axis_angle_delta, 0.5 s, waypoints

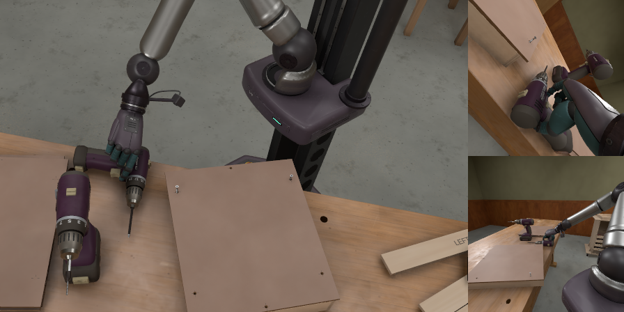R 574 -3 35, 36 -3 -93, 50 85 16, 39, tips 16 10 125, 17 86 125, 6 44 68, -9 40 61, -21 40 54. Camera 900 700 1071, -44 -44 -78, -80 59 11

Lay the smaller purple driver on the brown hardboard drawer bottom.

position: 0.0 0.0 5.0; rotation: 0.23 -0.91 0.36 0.2; gripper: 2.4; thumb: 0.3 4.3 -1.2; index: 0.2 -3.9 -0.9; middle: 0.0 0.0 -0.5; ring: -0.1 0.0 -0.4; little: 0.0 0.1 -0.3
